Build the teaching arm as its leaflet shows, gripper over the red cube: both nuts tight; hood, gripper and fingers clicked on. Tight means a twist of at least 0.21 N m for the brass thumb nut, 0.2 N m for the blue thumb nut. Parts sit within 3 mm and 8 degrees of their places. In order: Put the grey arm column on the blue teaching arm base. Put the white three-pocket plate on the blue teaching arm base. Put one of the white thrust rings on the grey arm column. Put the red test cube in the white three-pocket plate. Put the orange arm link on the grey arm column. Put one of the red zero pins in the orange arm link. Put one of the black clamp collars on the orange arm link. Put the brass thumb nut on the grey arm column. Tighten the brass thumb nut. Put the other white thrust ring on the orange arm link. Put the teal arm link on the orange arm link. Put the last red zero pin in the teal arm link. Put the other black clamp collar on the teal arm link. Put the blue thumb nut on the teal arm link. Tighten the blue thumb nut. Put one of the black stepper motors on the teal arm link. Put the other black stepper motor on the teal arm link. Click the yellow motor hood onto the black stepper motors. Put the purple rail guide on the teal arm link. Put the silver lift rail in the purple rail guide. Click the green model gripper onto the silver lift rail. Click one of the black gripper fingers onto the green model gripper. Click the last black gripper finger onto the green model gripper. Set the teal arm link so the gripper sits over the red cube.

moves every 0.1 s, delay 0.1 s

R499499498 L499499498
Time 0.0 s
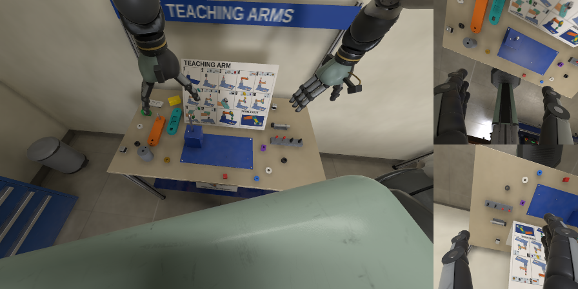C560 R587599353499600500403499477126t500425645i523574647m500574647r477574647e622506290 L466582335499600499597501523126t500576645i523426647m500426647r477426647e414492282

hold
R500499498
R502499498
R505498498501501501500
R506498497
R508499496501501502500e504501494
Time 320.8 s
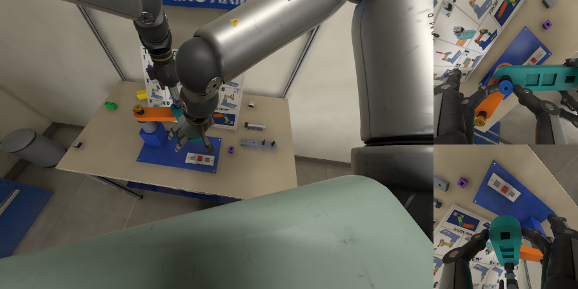C560 R481610324482594529416500446051t500464645i523578645m500533646r477578645e556512329 L463599354500600500544500410023t500521645i523418644m500481646r477415643e430494289

L500499499t500504500i500497498m500497500r500497498
Lt500504500m500496500
hold
Li500490494r500490493
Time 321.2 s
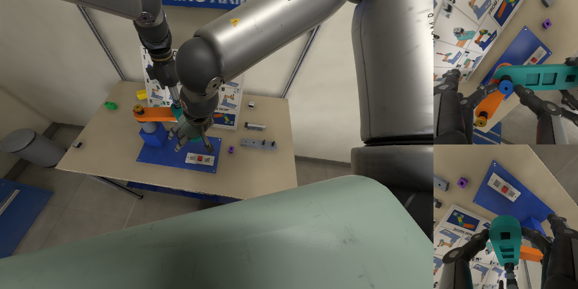C560 R481610324482594529416500446051t500464645i523578645m500533646r477578645e556512329 L463599354500600500543500410029t500525645i523416642m500478646r477414642e430494289

Li500488492r500489492
Li500486490m500499500r500489492
Li500491493r500491493
Li500493494r500494495
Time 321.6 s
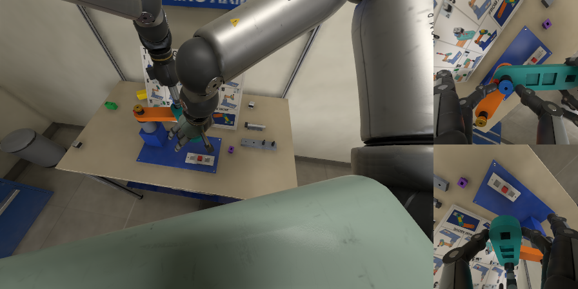C560 R481610324482594529416500446051t500464645i523578645m500533646r477578645e556512329 L463599354500600500543500410032t500526645i523404635m500477646r477402634e430494289

hold
Li500496497r500498498
hold
Lr500498498
Lr500497497
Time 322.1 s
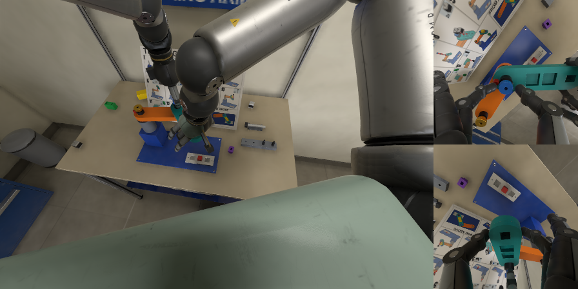C560 R481610324482594529416500446051t500464645i523578645m500533646r477578645e556512329 L463599354500600500544500410032t500526645i523399630m500476646r477400631e430494289

L500499499500493500500
L500499499500473500500
L500500499500455500500
L500500499500448500500
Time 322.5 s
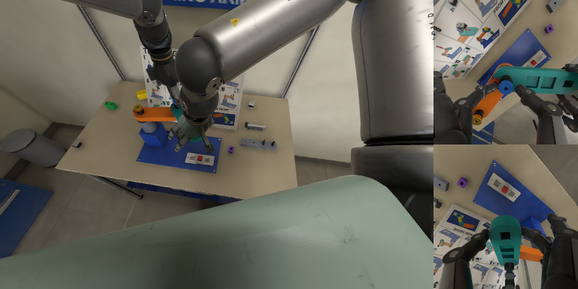C560 R481610324481594529416500446051t500464645i523578645m500533646r477578645e556512329 L463599354500600500559500419032t500526645i523397629m500476646r477399631e429495290

L500499498500447500500
L500499498500446499500
L500500499500447499500
L500500499499447500500
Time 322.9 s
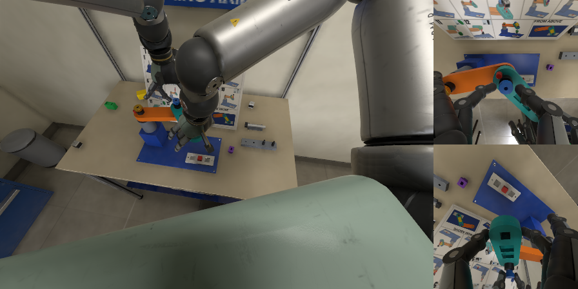C560 R481610324482594529416500446051t500464645i523578645m500533646r477578645e556512329 L463599354500600500599500486032t500526645i523397629m500476646r477399631e423500292

L500499499499447500500
L501499498500447500500
L500499499500448500500
L500500499500447500500e498511506
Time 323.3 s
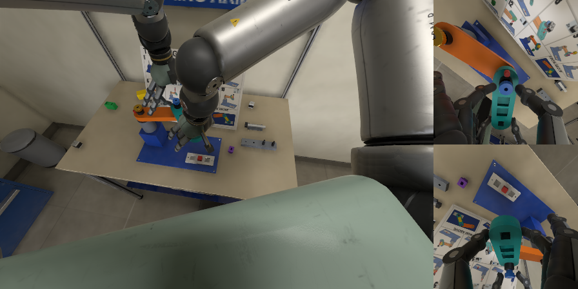C560 R481610324482594529416500446051t500464645i523578645m500533646r477578645e556512329 L463599354500600500578500563032t500526645i523397629m500476646r477399631e419506295

L500500498500447500500e501504503
L501499498500448500500e502503503
L501499499500448500500e503501502
L500499499499447500500e503500501
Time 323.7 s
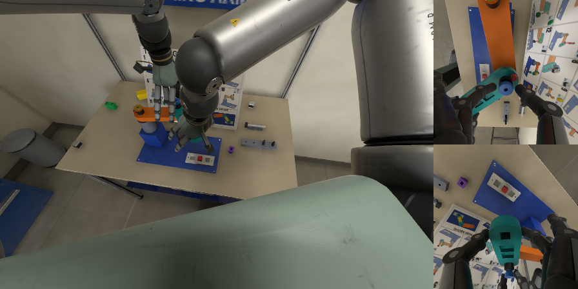C560 R481610324482594529416500446051t500464645i523578645m500533646r477578645e556512329 L463599354500600500509500600032t500526645i523397629m500476646r477399631e418509296

L500499498500447499500e502501501
L500499499500447500500e501502501
L500499499500447500500e502502502
L501499498500447499500e502500501
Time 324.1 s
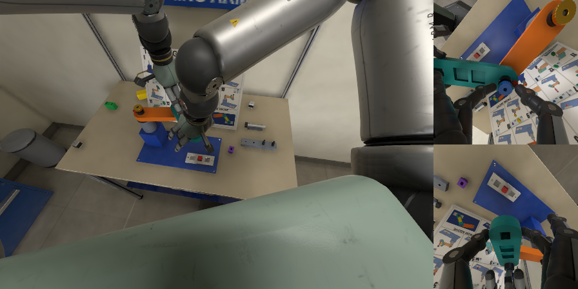C560 R481610324482594529416500446051t500464645i523578645m500533646r477578645e556512329 L463599354500600500434500575032t500526645i523397629m500476646r477399631e418509296

L501500498500447499500e501503502
L500499499500447500500e502502502
L500499499499447500500e502502502
L500499499500447499500e502500501
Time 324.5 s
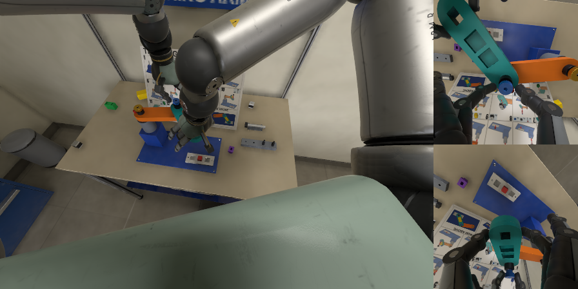C560 R481610324482594529416500446051t500464645i523578645m500533646r477578645e556512329 L463599354500600500400500504032t500526645i523397629m500476646r477399631e418509296

L500500498500447499500e502499500
L500499498500447500500e502501501
L500499498500447500500e502502502
L500499499500446500500e501503502
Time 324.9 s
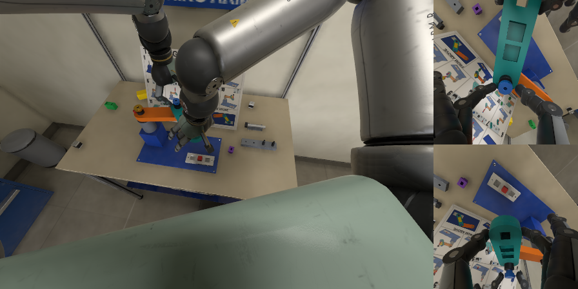C560 R481610324482594529416500446051t500464645i523578645m500533646r477578645e556512329 L463599354500600500428500430032t500526645i523397629m500476646r477399631e418508296

L500499499500447499500t500498500m500502500r500498498
L500499499500447499500t500495500m500504500e500504502
L500500499500454500500m500504500
L501499498500474500500t500496500m500504500e502501502
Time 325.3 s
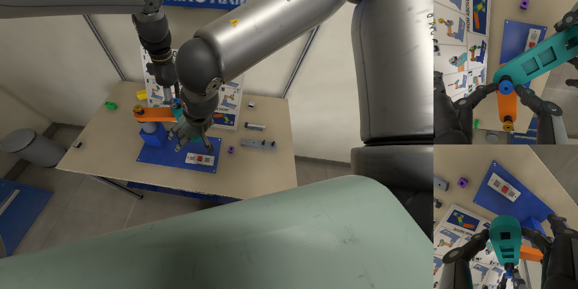C560 R481610324482594529416500446051t500464645i523578645m500533646r477578645e556512329 L463599354500600500502500400029t500524645i523397629m500478646r477400632e417510296

Lt500496500m500504500
Lt500497499i500501501m500506498
L500499499500507500500t500491497i500505505m500514495r500501500
L500499499500527500500t500485494i500506505m500522490r500504503
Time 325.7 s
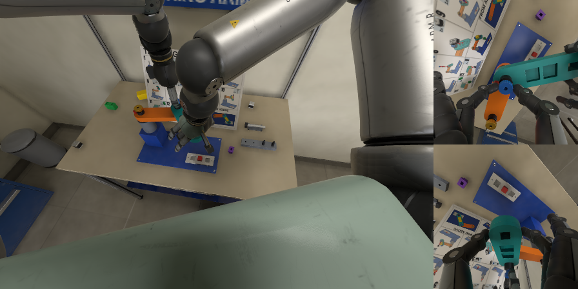C560 R481610324482594529416500446051t500464645i523578645m500533646r477578645e556512329 L463599354500600500525500403023t500521645i523397629m500480647r477400632e417510297

L500499499500545500500i500506505m500522491r500506505
L500499498501552501500t500484494i500506505m500522491r500505504
L500499498501553500500i500506505r500503502
L500499498500554500500i500507505r500503502
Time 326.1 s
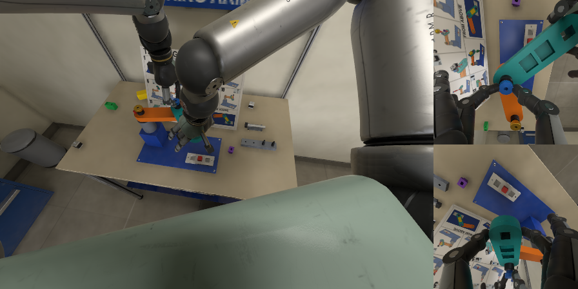C560 R481610324482594529416500446051t500464645i523578645m500533646r477578645e556512329 L463600354500600500468500405020t500520644i523404635m500482646r477408638e419507295

L500499499500553500500t500486495e511489496
L500499499501553501500r500503502
L500499499501553501500i500504502
L500499498500553500500i500504503
